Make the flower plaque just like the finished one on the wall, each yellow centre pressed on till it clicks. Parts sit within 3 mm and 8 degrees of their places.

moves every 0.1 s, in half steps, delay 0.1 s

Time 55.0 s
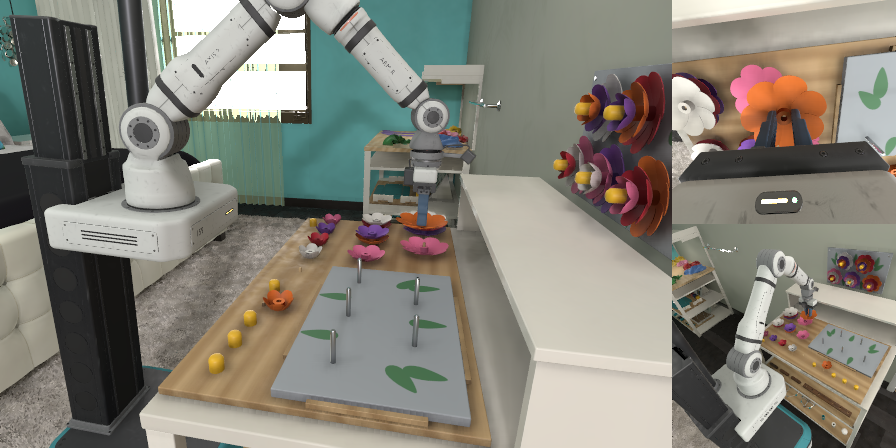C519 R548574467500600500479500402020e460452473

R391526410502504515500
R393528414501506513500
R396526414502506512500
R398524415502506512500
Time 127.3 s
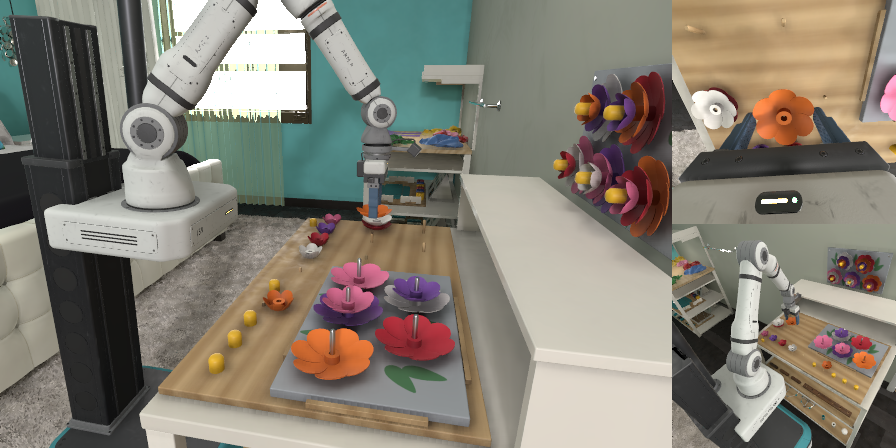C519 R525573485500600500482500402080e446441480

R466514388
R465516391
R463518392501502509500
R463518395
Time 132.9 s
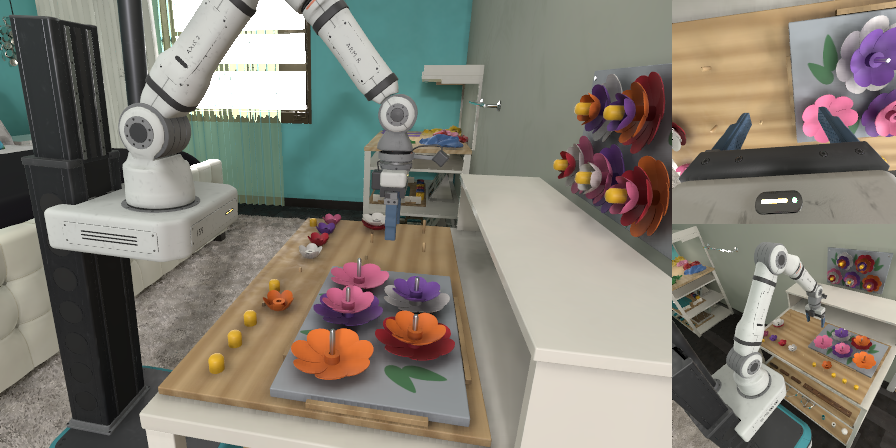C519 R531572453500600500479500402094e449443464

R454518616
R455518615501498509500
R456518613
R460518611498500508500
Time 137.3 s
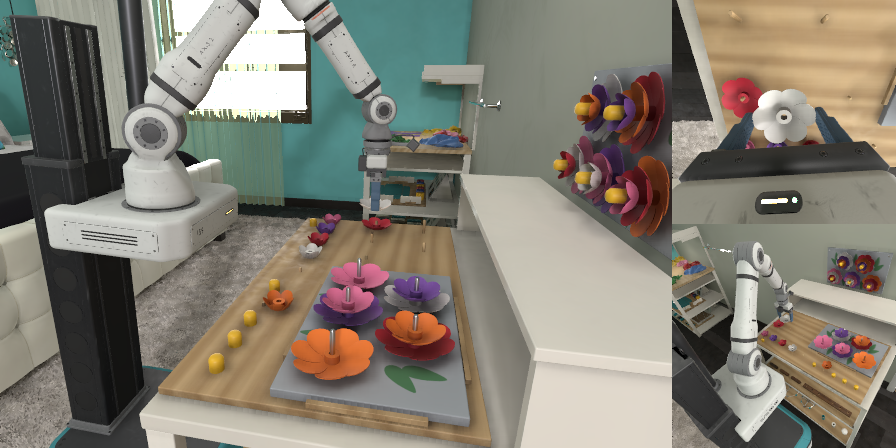C519 R525572498501600501492501400085e446441486

R444514387498486508500
R444514389500486507500
R445512391500486507500
R445512391500486507500
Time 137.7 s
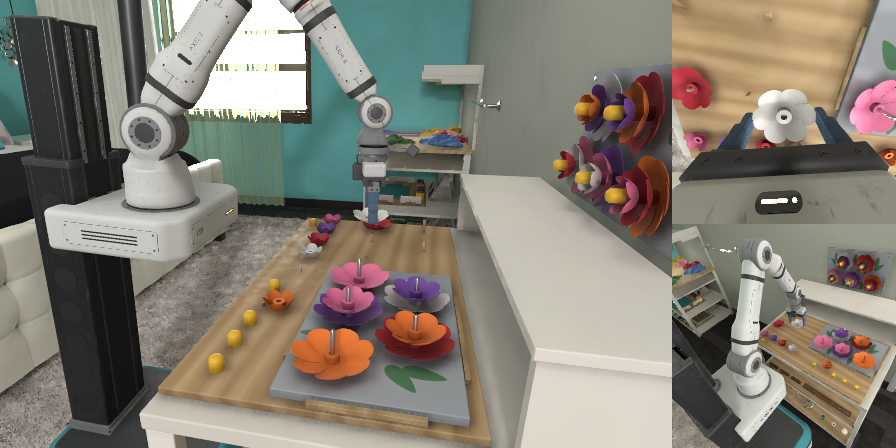C519 R521573474500600501503501400085e444439475

R444512394500486507500
R447512395501486506500
R449514395501484506500
R450516400501482506500
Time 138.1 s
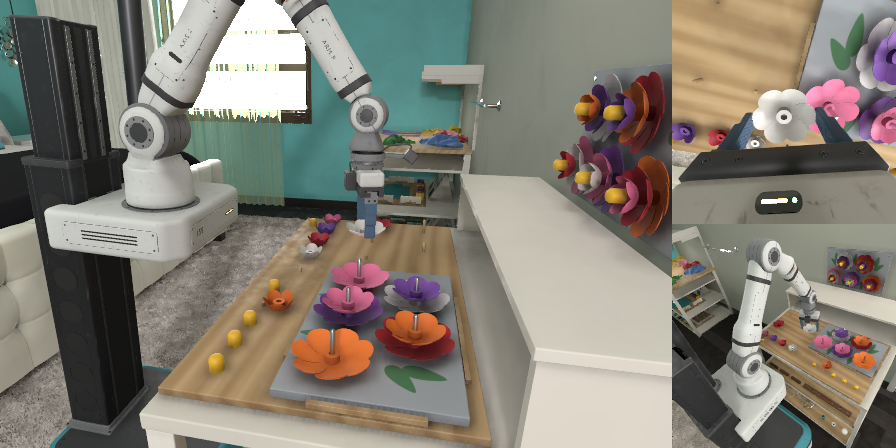C519 R516572450500600501513501401085e441438464

R455520425
R459524452
R465522483
R469516502
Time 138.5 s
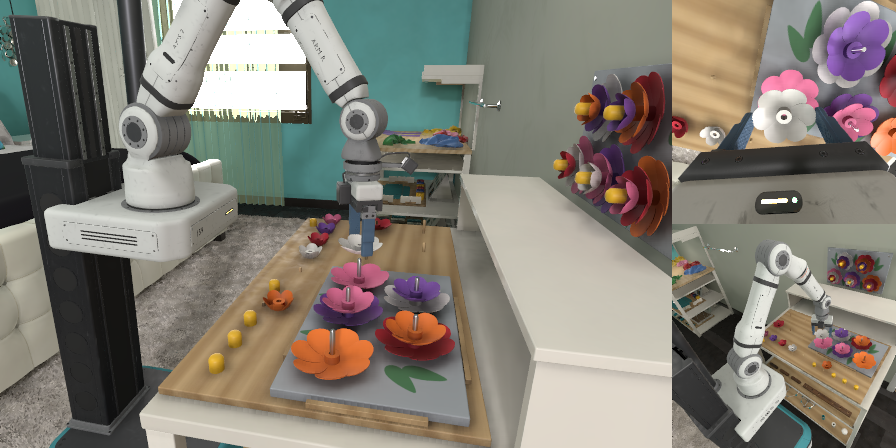C519 R513574431500600500521500402085e441440455

hold
hold
hold
hold
R469516511
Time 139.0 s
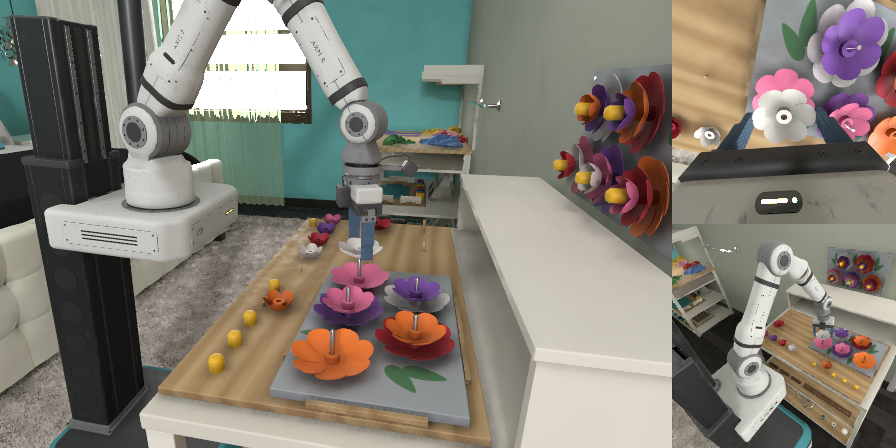C519 R513574430500600500521500402085e441440455

R469522511
R469524511
R468526509
R468532509
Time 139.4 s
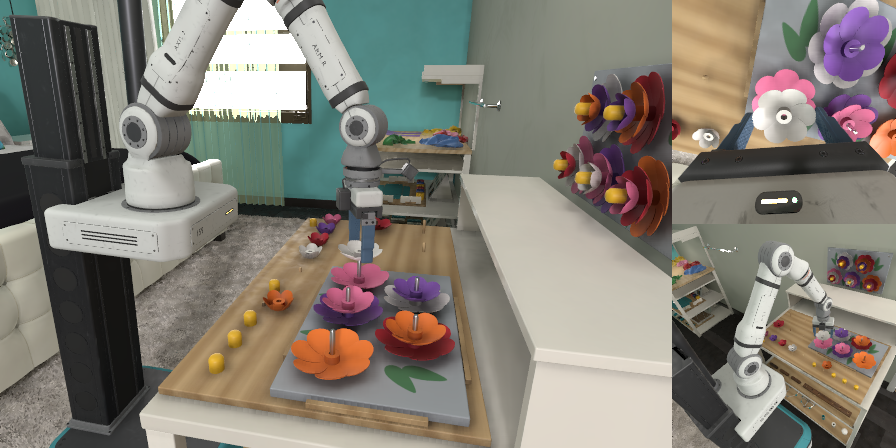C519 R513576430500600500521500402085e443441454

R468538509
R469542511
R469540511
R469536511
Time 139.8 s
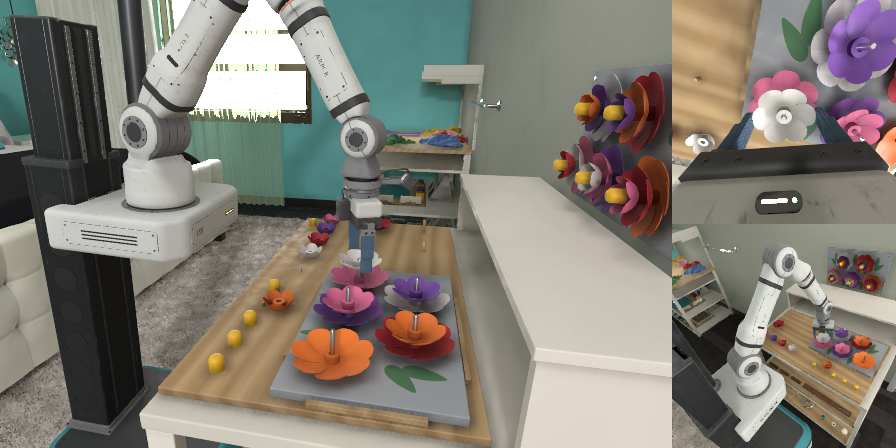C519 R513582430499600500521500402085e446443453

R469528511
R469520511
hold
hold
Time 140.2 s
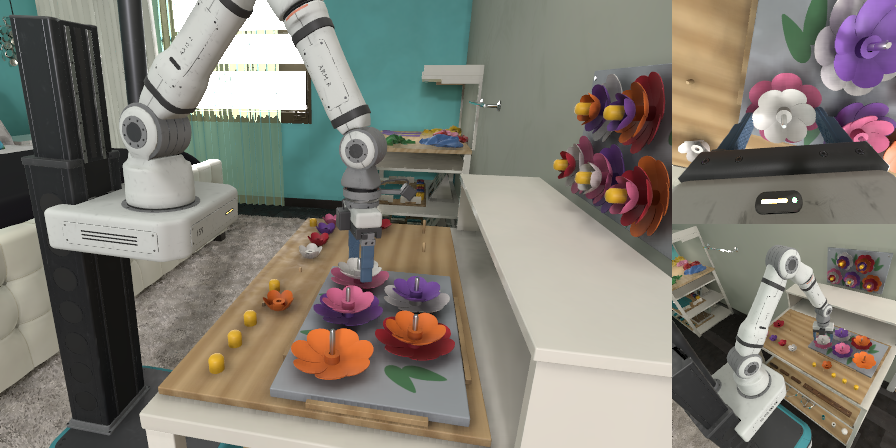C519 R513586431500600500521500402085e448446452

R467510510503500505510
R467510510503500505506
hold
hold
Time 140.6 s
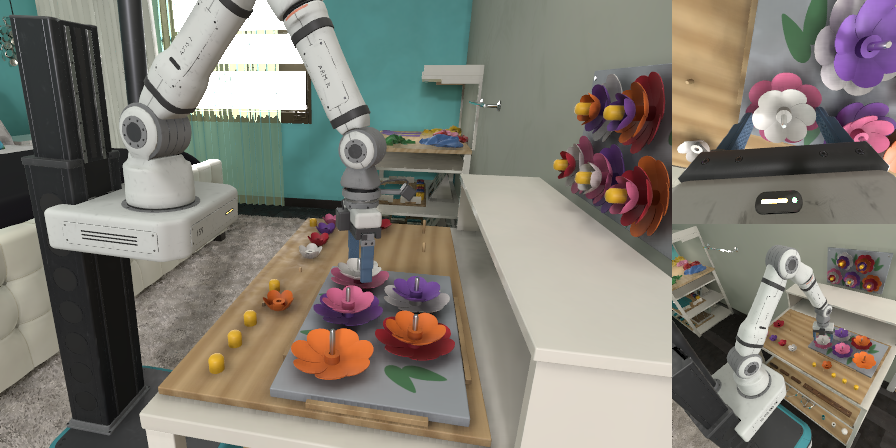C519 R513585430500600500521500402091e448445452

R469508511
R469490511
R470470517
R473458545
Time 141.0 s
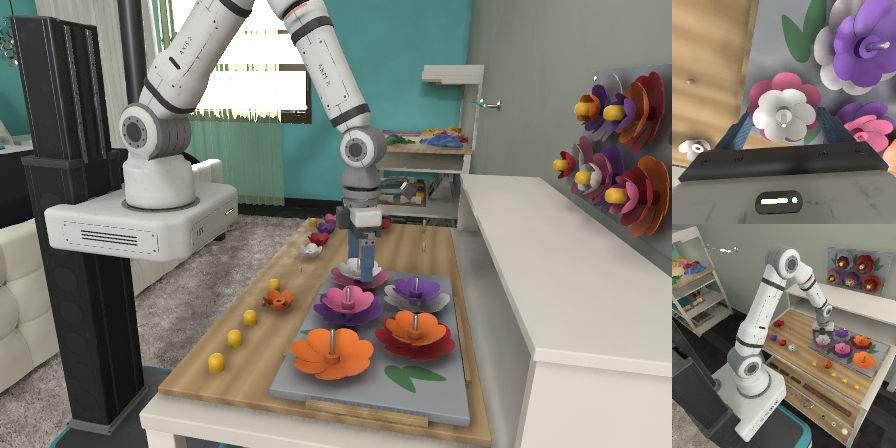C519 R513584430500600500521500402091e447445452

R478460579503500505504
R483474604502506508500
R484492613502514508500
R485504615501518506500
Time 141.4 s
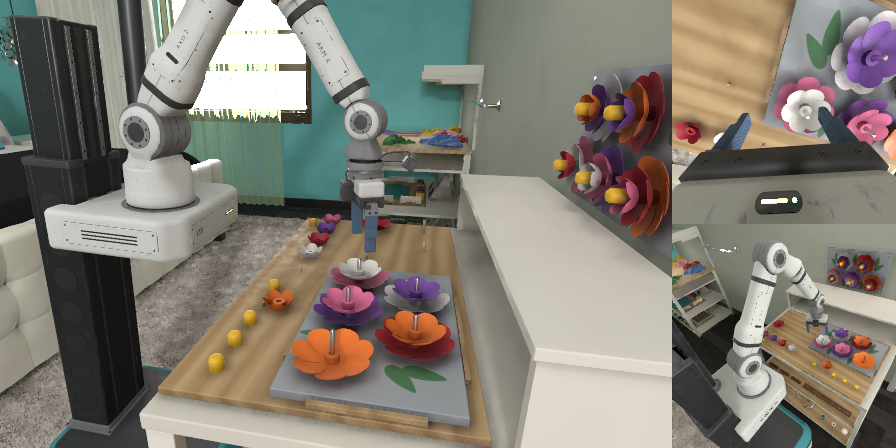C519 R515574443500600500519500402095e442439461

R485508615501520506500
R485512615500518507500
R486514612500516507500
R487514611500514507500
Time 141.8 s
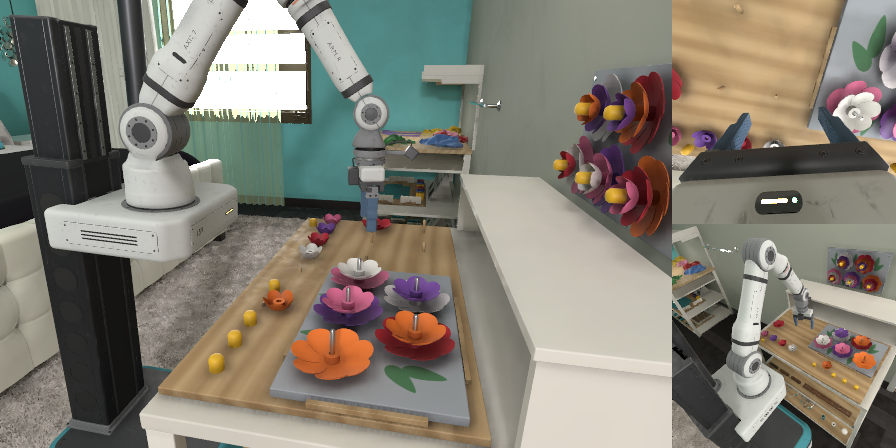C519 R519572467500600499505499400095e443438472

R488512608501514506500
R488514608500516507500
R488516608500520507500
R490520607499522505500
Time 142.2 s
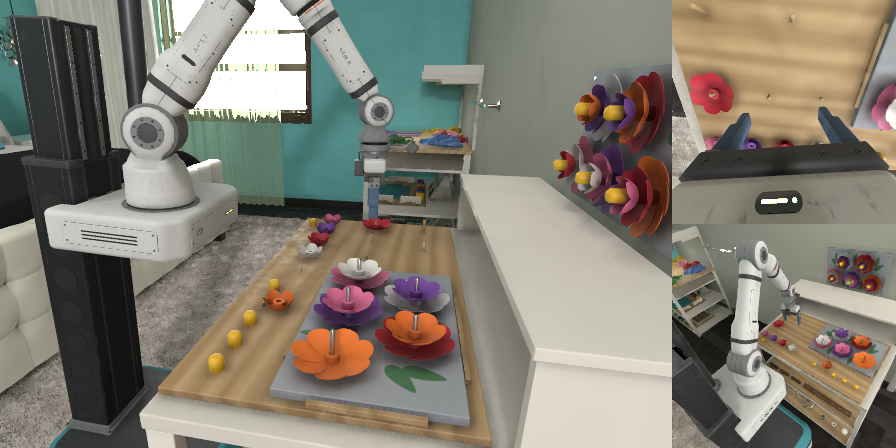C519 R523573490500600500494500400095e445441483

R490526603499520505500
R490542596
R489556585
R483562556
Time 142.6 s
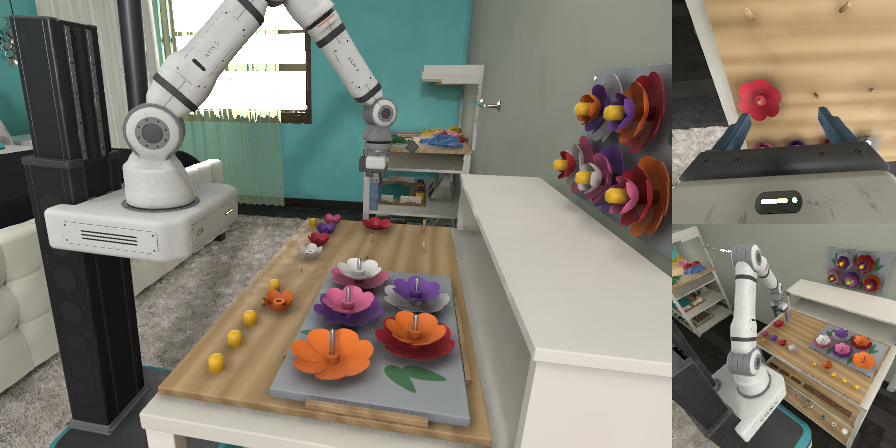C519 R527576513499600500482500402095e450446494

R479560524498500504500
R475542501
hold
hold
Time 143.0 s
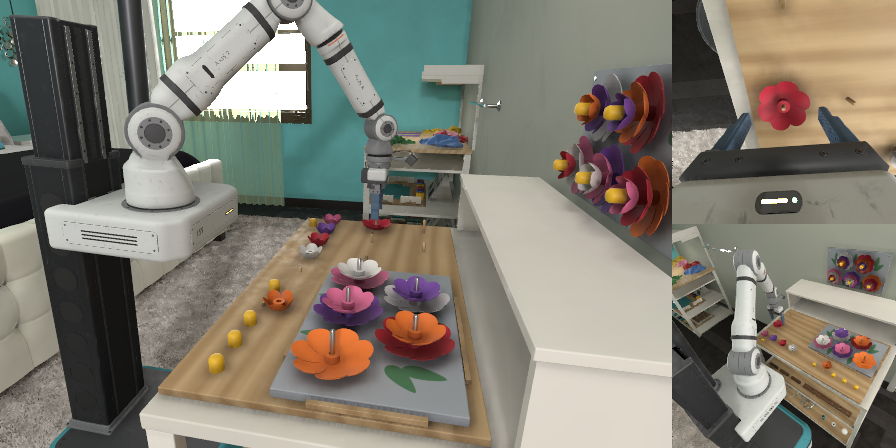C519 R529585522500600500482500402095e456452500

hold
hold
hold
R468530493
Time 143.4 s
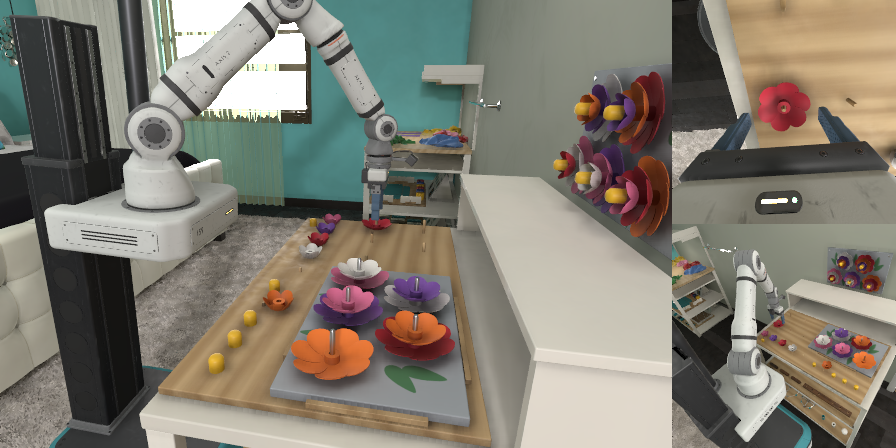C519 R529585522500600500482500402095e456452500

R468544493
R470552492
R470548492
R470536492
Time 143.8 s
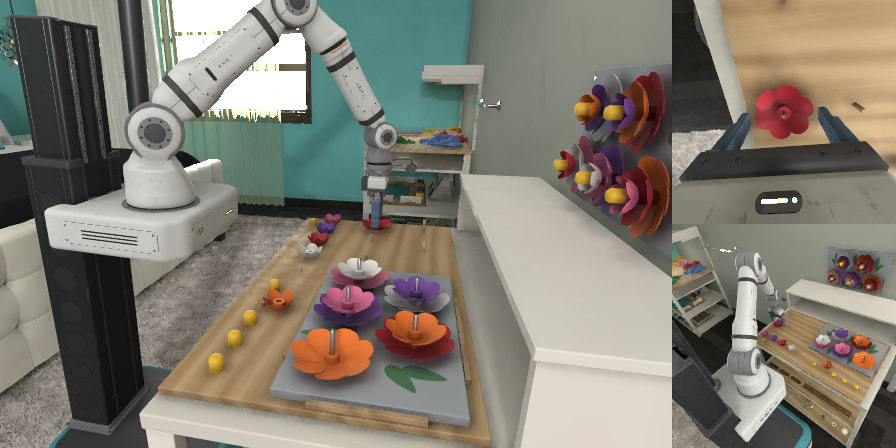C519 R529591522500600500482500402095e458455501

hold
hold
R468512493497502506482
hold
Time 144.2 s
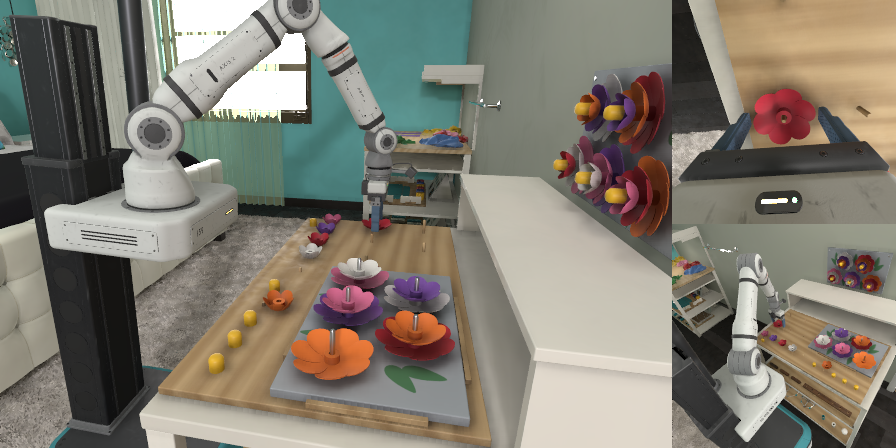C519 R529593522500600500482500402095e460457501

hold
hold
hold
hold
R467492491496500505492
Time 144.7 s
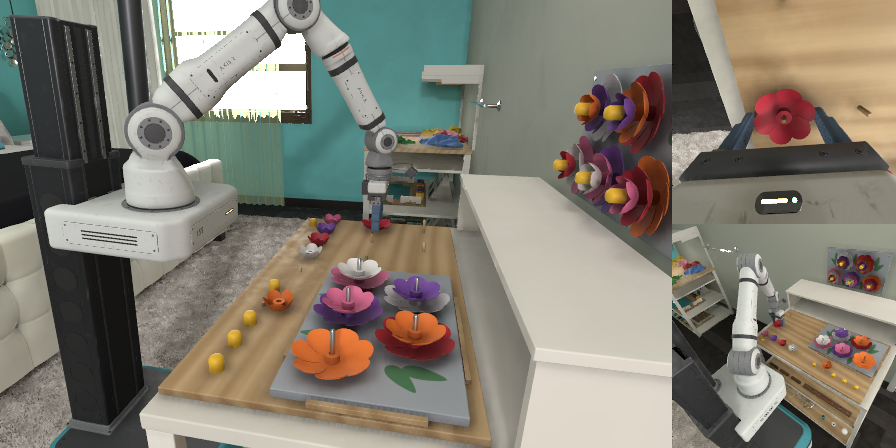C519 R529593522500600501481501402083e460457501

R467466491
R466436489
R465422483
R460430454
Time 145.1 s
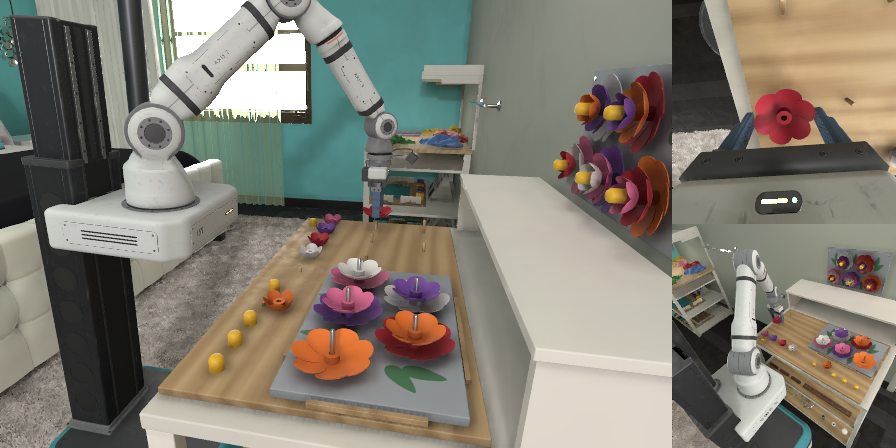C519 R529581521501600501481501402083e455451500

R453452421
R449480398498496508500
R446502390498494508500
R446512390498494508500
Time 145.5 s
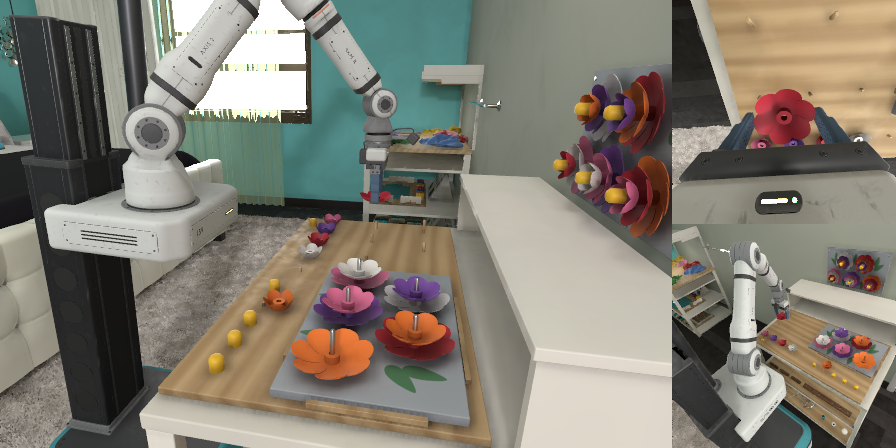C519 R526569505501600501483501401083e446442491

R446514390497494506500
R444514389497496506500
R445514391498496508500
R446512393498496508500
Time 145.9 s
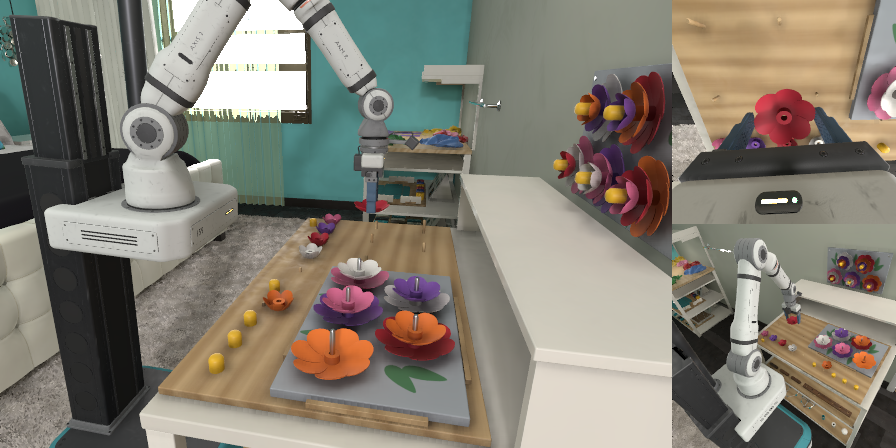C519 R522569482501600501487501401083e442438480

R445514396500496507500
R445512396500496507500
R445512396500496507500
R448512396501496506500
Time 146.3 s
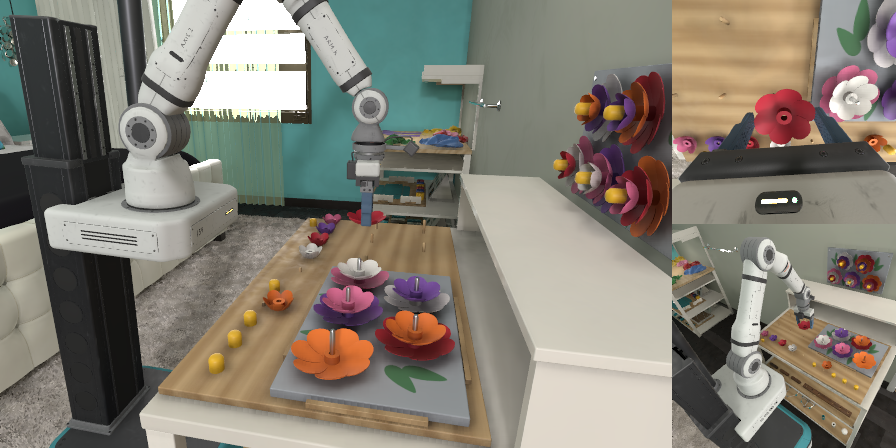C519 R518569459500600500490500401083e440437470

R449512398501496506500
R450512400501494506500
R451512402
R451512402501496506500
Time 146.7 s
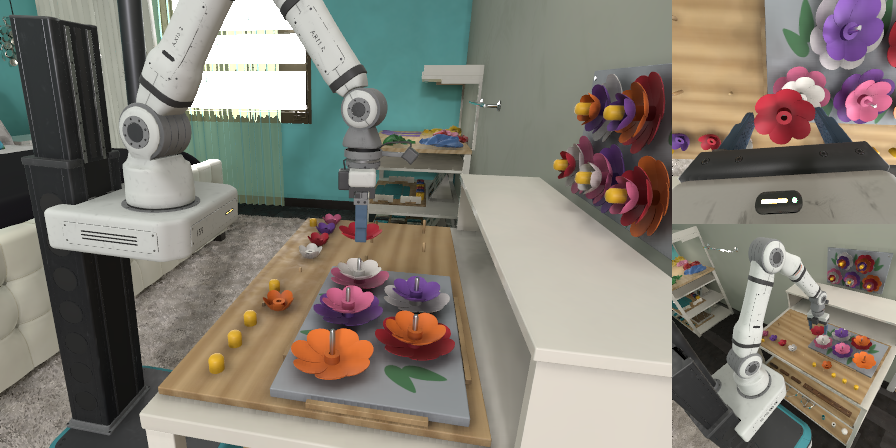C519 R513569436500600501494501400083e438437459

R452512401503496505500
R455512401503496505500
R455512401503496505500
R456512403502496503500
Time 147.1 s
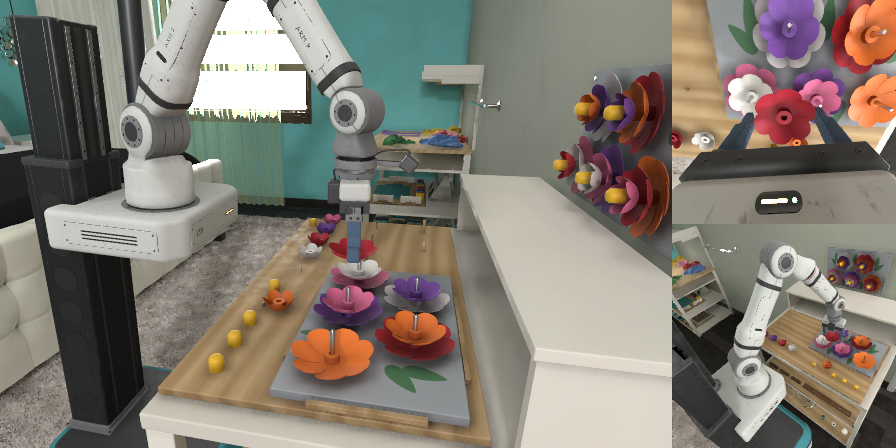C519 R509569412500600501496501400083e437439449

R456512403504494502500
R459512404504494502500
R459514404505494504500
R461518405502494503500
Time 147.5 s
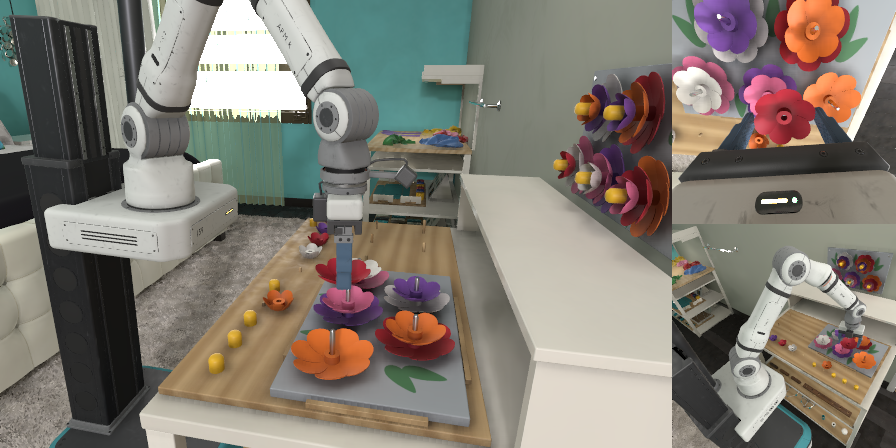C519 R505569389500600501500501400083e436443437

R461524412504496502500
R467534438
R473540469
R478532494
